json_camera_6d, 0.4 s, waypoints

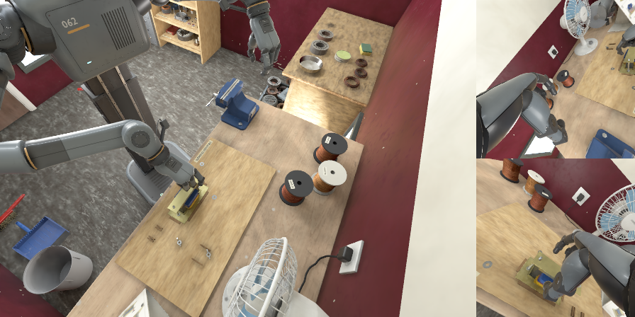R -165 72 723, -5 50 86, 89 42 -20, 42, tips 17 7 120, 27 86 122, 6 44 75, -13 40 66. L 67 -291 705, -5 50 86, -52 -75 41, 35, tips 17 -11 112, 27 -82 114, 6 -44 75, -13 -40 67. Camera 790, 5 -51 -86
{"right": {"position": [-0.165, 0.072, 0.723], "rotation": [0.461, -0.755, 0.467, 0.886, 0.420, -0.195], "gripper": 0.042, "thumb": [0.017, 0.007, 0.120], "index": [0.027, 0.086, 0.122], "middle": [0.006, 0.044, 0.075], "ring": [-0.013, 0.040, 0.066]}, "left": {"position": [0.067, -0.291, 0.705], "rotation": [-0.853, 0.428, -0.299, -0.520, -0.750, 0.409], "gripper": 0.035, "thumb": [0.017, -0.011, 0.112], "index": [0.027, -0.082, 0.114], "middle": [0.006, -0.044, 0.075], "ring": [-0.013, -0.040, 0.067]}}

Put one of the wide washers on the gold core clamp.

{"right": {"position": [-0.145, 0.011, 0.801], "rotation": [0.419, -0.770, 0.482, 0.907, 0.376, -0.189], "gripper": 0.018, "thumb": [0.017, 0.024, 0.108], "index": [0.026, 0.068, 0.109], "middle": [0.006, 0.044, 0.075], "ring": [-0.013, 0.040, 0.066]}, "left": {"position": [0.067, -0.291, 0.705], "rotation": [-0.853, 0.428, -0.299, -0.520, -0.750, 0.409], "gripper": 0.035, "thumb": [0.017, -0.012, 0.112], "index": [0.027, -0.081, 0.113], "middle": [0.006, -0.044, 0.075], "ring": [-0.013, -0.040, 0.067]}}
